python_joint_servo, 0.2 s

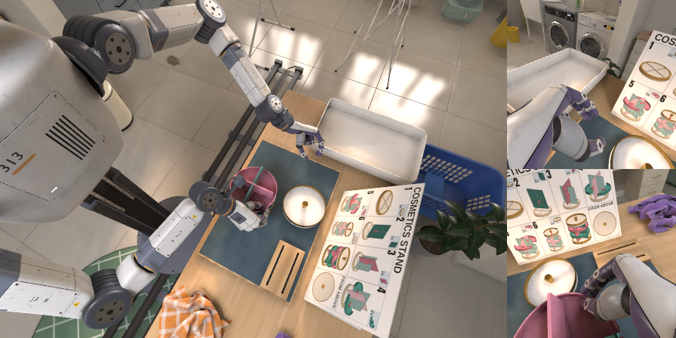R joints 31 1 -75 90 -10 -75 129, 473 170 147, 23 62 -75, 83 -52 -18, 2, tips 14 38 124, 24 53 126, 6 55 125, -10 43 56, -22 41 51. L joints 9 69 -43 98 -6 -26 143, 545 418 161, 53 -47 -71, -67 -75 0, 32, tips 15 -23 124, 24 -70 125, 6 -70 125, -10 -41 66, -21 -39 59. Torso joints 876. Camera 550 -33 922, -20 37 -91, 90 44 -1
right.servo_j([0.535, 0.024, -1.309, 1.563, -0.171, -1.302, 2.251])
right.gripper.move(0.002)
right.move_thumb(0.014, 0.038, 0.124)
right.move_index(0.024, 0.053, 0.126)
right.move_middle(0.006, 0.055, 0.125)
right.move_ring(-0.010, 0.043, 0.056)
right.move_little(-0.022, 0.041, 0.051)
left.servo_j([0.149, 1.207, -0.749, 1.706, -0.111, -0.455, 2.490])
left.gripper.move(0.032)
left.move_thumb(0.015, -0.023, 0.124)
left.move_index(0.024, -0.070, 0.125)
left.move_middle(0.006, -0.070, 0.125)
left.move_ring(-0.010, -0.041, 0.066)
left.move_little(-0.021, -0.039, 0.059)
torso.move(0.876)

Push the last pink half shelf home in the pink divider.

right.servo_j([0.535, 0.025, -1.309, 1.563, -0.170, -1.301, 2.251])
right.gripper.move(0.012)
right.move_thumb(0.014, 0.031, 0.124)
right.move_index(0.024, 0.062, 0.126)
right.move_middle(0.006, 0.062, 0.125)
right.move_little(-0.021, 0.042, 0.051)
left.servo_j([0.192, 1.188, -0.788, 1.682, -0.088, -0.410, 2.431])
left.move_ring(-0.010, -0.041, 0.065)
left.move_little(-0.020, -0.039, 0.059)
